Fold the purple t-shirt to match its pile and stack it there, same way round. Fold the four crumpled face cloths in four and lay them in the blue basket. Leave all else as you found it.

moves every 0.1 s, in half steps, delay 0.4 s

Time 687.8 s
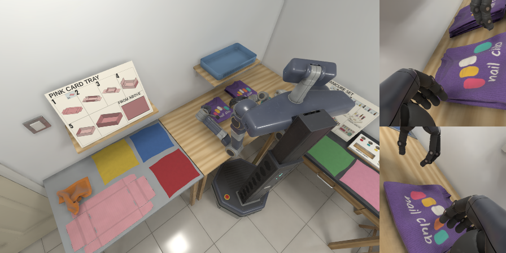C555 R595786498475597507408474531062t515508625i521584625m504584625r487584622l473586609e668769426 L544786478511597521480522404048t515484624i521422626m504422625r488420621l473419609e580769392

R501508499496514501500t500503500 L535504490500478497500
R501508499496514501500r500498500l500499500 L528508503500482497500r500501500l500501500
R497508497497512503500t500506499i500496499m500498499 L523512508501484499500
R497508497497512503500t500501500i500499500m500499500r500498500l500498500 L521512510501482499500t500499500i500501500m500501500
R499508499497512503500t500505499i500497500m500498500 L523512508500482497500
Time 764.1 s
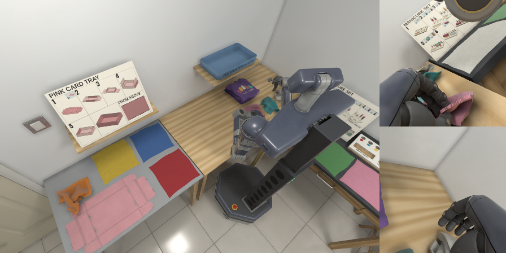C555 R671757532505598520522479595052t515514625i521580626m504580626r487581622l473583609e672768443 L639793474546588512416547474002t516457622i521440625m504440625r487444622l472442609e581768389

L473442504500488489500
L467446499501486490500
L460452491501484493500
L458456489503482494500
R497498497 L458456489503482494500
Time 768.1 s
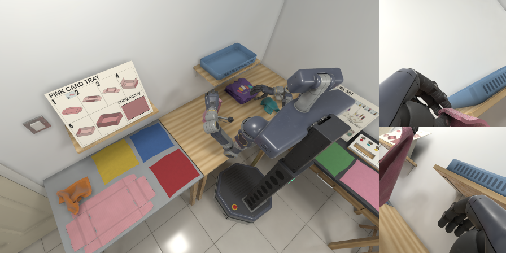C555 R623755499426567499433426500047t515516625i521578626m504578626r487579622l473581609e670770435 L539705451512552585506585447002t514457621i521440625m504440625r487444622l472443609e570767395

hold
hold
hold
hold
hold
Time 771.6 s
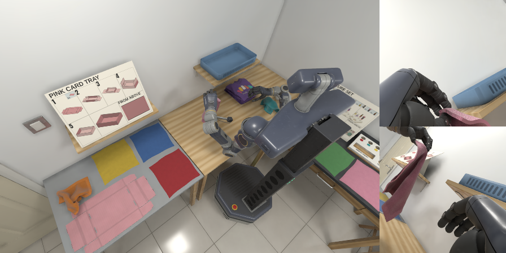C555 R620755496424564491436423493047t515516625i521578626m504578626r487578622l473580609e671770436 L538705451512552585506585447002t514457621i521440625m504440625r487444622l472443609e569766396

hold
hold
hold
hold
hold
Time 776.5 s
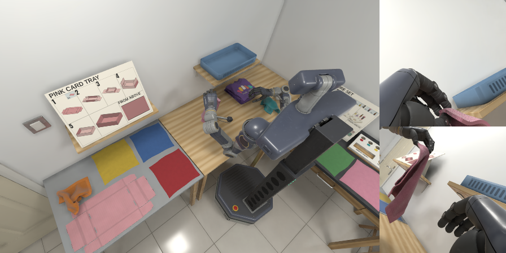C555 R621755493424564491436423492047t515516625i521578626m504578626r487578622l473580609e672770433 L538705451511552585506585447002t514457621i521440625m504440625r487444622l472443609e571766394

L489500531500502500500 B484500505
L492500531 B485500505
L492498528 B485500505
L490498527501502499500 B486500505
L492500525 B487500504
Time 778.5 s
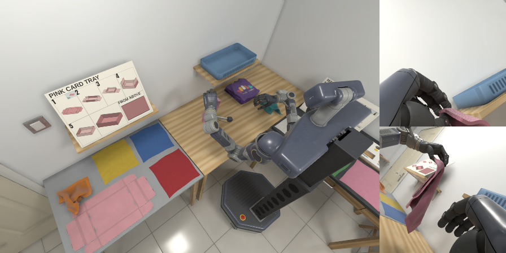C555 R626755476424564487437423489047t515516625i521578626m504578626r487578622l473580609e680770419 L538705451511552585506585448002t514457621i521440625m504440625r487444622l472443609e577761384

hold
R483500494487504496500 L503498497500496500500
R465500490476508493500 L503498497500492500500
R456500487470510493500 L503498497500490500500
R456502487469510492500 L501500496500488500500
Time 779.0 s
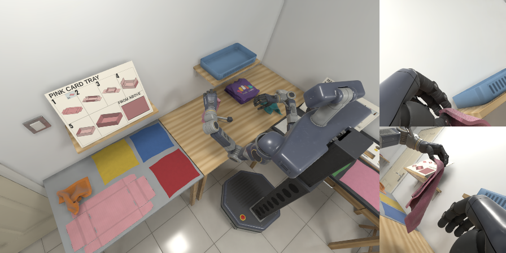C555 R626755476424564487437423489047t515516625i521578626m504578626r487578622l473580609e680770419 L538705451511552585506585448002t514457621i521440625m504440625r487444622l472443609e577761384

R458502489470512490500 L503500497500486500500
R459502490472512492500t500501500i500499500m500499500r500499500l500499500 L504498499500486500500
R459502490470510493500 L504498499500486500500
R458502489470510493500 L503500497501484501500
R458502489472510492500 L503498497501482501500
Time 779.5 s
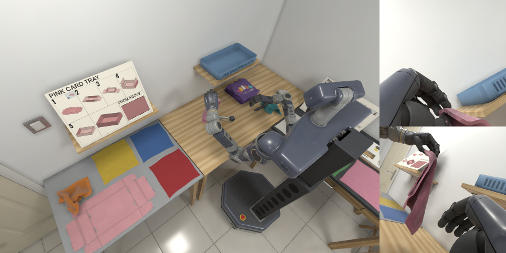C555 R615756473428565477431429515047t515516625i521577626m504578626r487578622l473580609e679770415 L538705451503552585512585448002t514457621i521440625m504440625r487444622l472443609e580763382

R458502489472510492500 L503498497500484500500
R458502489472512492500 L504498499500484500500
R458502489470512493500 L504500499500482500500
R459502490470510493500 L504500499500482500500t503492497
R459502490472510492500t500501500m500499500l500499500 L503498497500484500500m501504498
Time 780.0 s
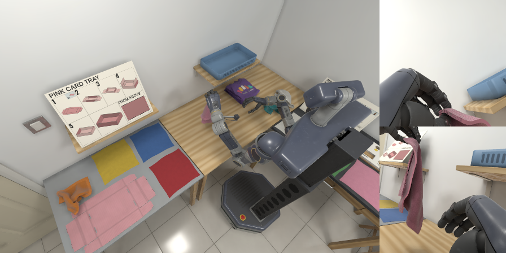C555 R604756471430563466429441538045t515516625i521577626m504577626r487577622l473579609e679770413 L538705451491552585518585450002t514457621i521440625m504440625r487444622l472443609e584765378

R459502490472510492500 L503498497500486500500
R459502487472512494500i500499500r500499500 L503498497500486500500
R460504486475514500500 L504498499500486500500m500504499
R462504484477518506500t500501500 L504498499501488501500
R463506483477520508500 L503500497501490501500
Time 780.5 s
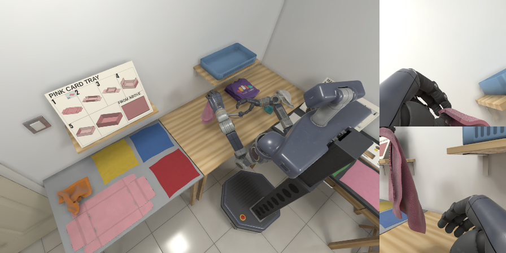C555 R591757468431557455430463560044t515517625i521577626m504576626r487577622l473579609e679770414 L538705451477552582527585454002t514457621i521441625m504440625r487444622l472443609e588767374

R463506480479520510500t500502500i500499500m500499500r500499500l500499500 L503498497500490500500r500501500
R462506482479520510500t499501500 Li499508497
R460506483479520510500t500502500i500499500
R460506483477520508500t499500500 Li499508498
R462506482479520507500r500499500l500499500
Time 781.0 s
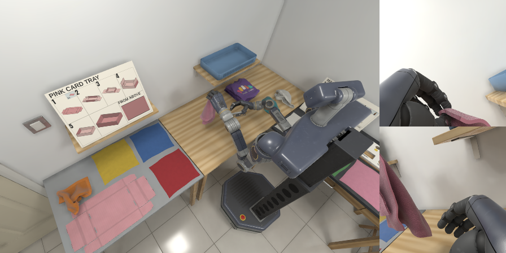C555 R580758464422543455442476578043t516518625i521576626m504576626r488576622l473578609e680770409 L538705450468552579531585457002t514457621i521441625m504440625r487444622l472443609e591767372

R462506482480520508500 Lt503491497
R462506482479520510500t500501500i500499500m500499500 Li500508497m500504498l500501500
R462506482479520510500 Lt503490497
R466504483480518508500 Lr500501500
R479500487487510507500
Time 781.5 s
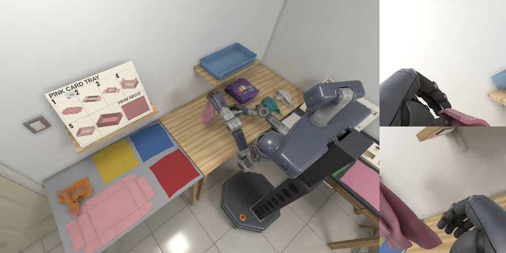C555 R570759460412529463458488590041t515519625i521575626m504575626r488575622l472577609e682769406 L538705451467552579532585457002t514458622i521441625m504440625r487445622l472443609e591767372

Li499509497m500505498
hold
hold
hold
hold
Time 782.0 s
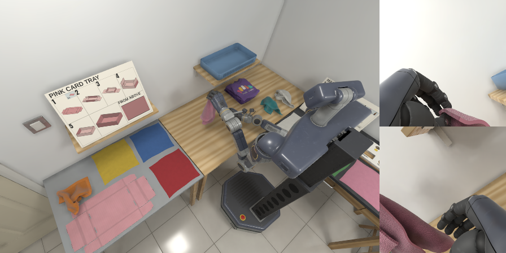C555 R561760457406517472471500596039t515520625i521574626m504574625r488575622l472577609e683770408 L538705451467552579532585457002t514457622i522441625m504440625r487446622l472443609e591767372

R503500500
hold
hold
hold
hold
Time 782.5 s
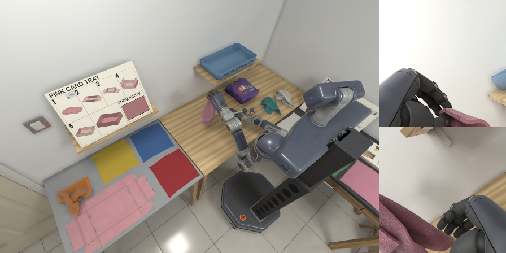C555 R561760457406517471471500596039t515520625i521574626m504574625r488575622l472577609e683770407 L538705451467552579532585457002t514457622i521441625m504440625r487446622l472443609e591767372

hold
R489500500500490500500m500499500r500499500l500499500
R476502499499478501500t500501500i500499500r500498500l500498500
R472502500499474501500m500499500
R472502500500474503500t500502500
R473500499499474504500i500499500m500499500r500499500l500499500 L503498497
R475500497499476504500
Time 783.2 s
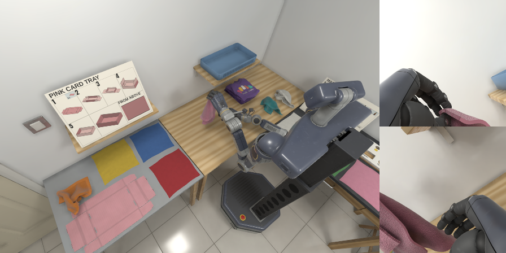C555 R558761457409516462461500592038t515520625i521573626m504573625r488574622l472576609e681770412 L538705450467552579532585457002t514457622i521441625m504440625r487446622l472443609e591767372

R473500490499486501500
R472500480
R470498476500500500500e490494524
R470498476
R472500477
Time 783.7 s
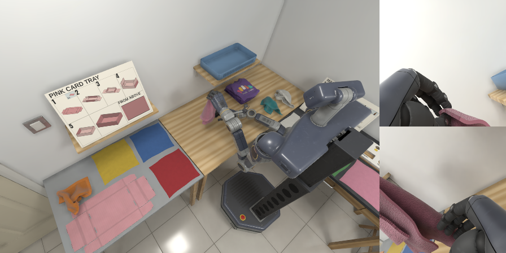C555 R550761455418514445445500583036t515522625i521572626m504572625r488573622l472575609e676769426 L539705451467552579532585457002t514457622i521441625m504440625r487446622l472443609e591767372

R475500477
R486500486
hold
R501498499
hold
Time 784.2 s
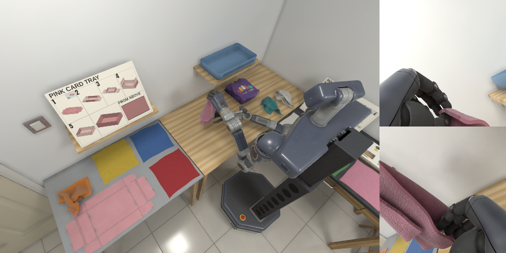C555 R542761449418514445445500583036t515522625i521572626m504572625r488572622l472575609e672767430 L539705450467552579532585457002t514457622i521441625m504440625r487446622l472443609e591767372

hold
Rt500506500i500494500m500495500r500495500l500495500
R501498499
Ri500494500m500495500r500495500l500495500
Rt500505500i500494500m500495500r500494500l500495500
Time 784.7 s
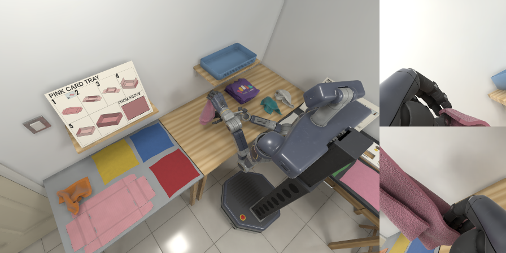C555 R542761449417514445445500583036t515522625i521572626m504572625r488572622l472574609e672767431 L539705450467552579532585457002t514457622i521441625m504440625r487446622l472443609e591767372

Rt500505500i500494500m500495500r500495500l500495500
Rt500505500i500494500m500495500r500494500l500495500
Rt500505500i500494500m500495500r500494500l500495500
Rt500505500i500494500m500495500r500494500l500495500
Rt500505500i500494500m500495500r500494500l500495500
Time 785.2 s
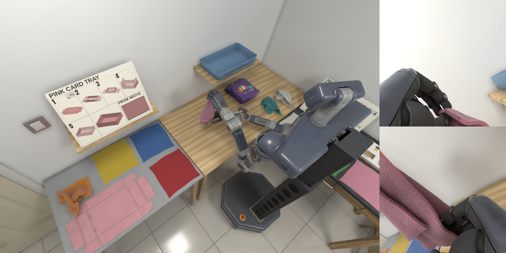C555 R542761449418514445445500583017t515530625i521562626m504564625r488563622l472566609e672767431 L539705450467552579532585457002t514457622i521441625m504440625r487446622l472443609e591767372

Rt500506500i500494500m500494500r500494500l500495500
Rt500506500i500493500m500494500r500494500l501495500
Rt500506500i500493499m500494500r500494500l501495500
Rt500508499i500493498m500494499r500494500l500495500
Rt500505499i500495499m500493499l500495500
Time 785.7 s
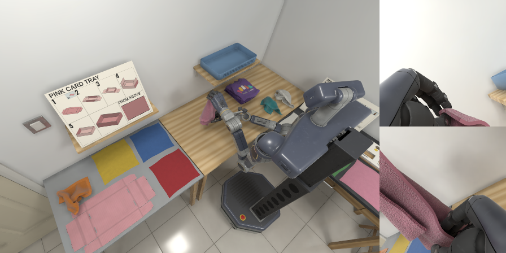C555 R542761449418514445445500583003t515537625i521554626m504556626r488554622l472558609e672767431 L539705450467552579532585457002t514457622i521441625m504440625r487446622l472443609e591767372

Rt500507498m500497499r500497499l500494500
Rt500514496i499491497m500496498
Rt501521493i499488496m500495497
Rt502525491i499487495m501493496
Rm501493496
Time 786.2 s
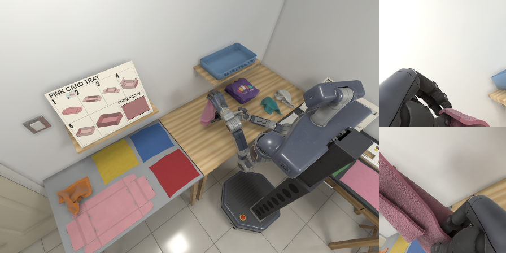C555 R542761449418514445445500583001t515536626i521552626m504552627r488547622l472550609e672767431 L539705450467552579532585457002t514457622i521441625m504440625r487446622l472443609e591767372

hold
hold
hold
hold
hold
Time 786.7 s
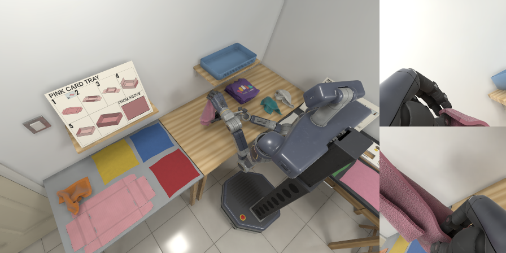C555 R542761449417514445445500583000t516538626i523552626m504552626r488547621l472549609e672767431 L539705450467552579532585457002t514457622i521441625m504440625r487446622l472443609e591767372

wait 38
R511496506506498497500 L501500493499502496500
R521494513510498493500 L501502487497504492500
R528494517513498493500 L501502484497506489500
R531492520514496492500 L503504483497508489500
R534490520516496490500 L504506482496508487500t503490496
R535488521516496490500 L503506480496508484500
R537486523517496489500 L503508480494510483500l501501500
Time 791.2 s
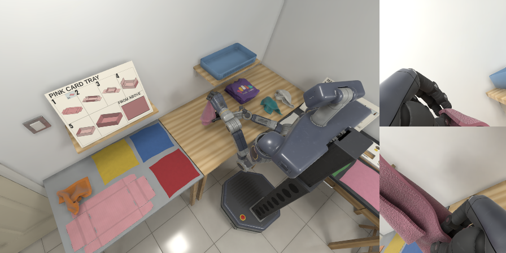C555 R547761452419522445443497582000t516538626i523552626m504552626r488547621l472549609e674768430 L539705448474555579536582455002t514457622i521441625m504440625r487446622l472443609e590767374

R538484524520496489500 L504512479494510483500
R540482525521496487500 L506516480494510483500
R541482524520494486500 L506518480494512480500
R541480524520494486500 L506520480494512480500i499509497
R540478523521494487500 L507524482494512480500
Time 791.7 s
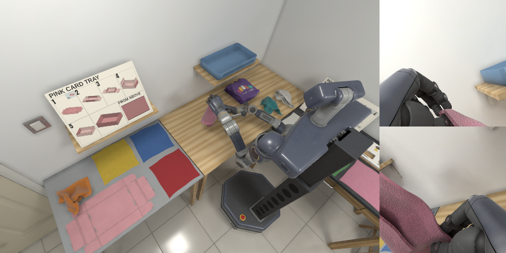C555 R557758459424539448440489579000t516538626i523552626m504552626r488547621l472549609e676768429 L540709443489562578543574448002t514457622i521441625m504440625r487446622l473444609e587766377

R540476523523494486500 L510528482493512479500
R540476520523496486500 L510530482493512479500
R538476518523496486500 L511532483493512479500
R537476520523494486500 L511534486494512480500
R535476518523494486500e507488535 L513534487493512482500
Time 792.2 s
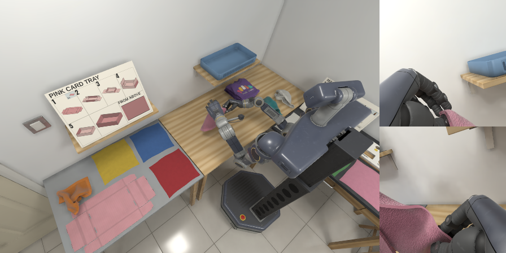C555 R568753466433559454434483573000t516538626i523552626m504552626r488547621l472549609e677767433 L543716438510566574549561438002t513458622i521441625m504441625r487446622l473444609e585766377

R535478516521494487500e508486537 L513538487492510480500
R533476513520494486500e506486534 L514538489494510480500
R528476511520496486500e501486533 L516540490494512480500
R527478510521496487500 L516538493494512483500
R525480508520494489500 L516538496494510483500
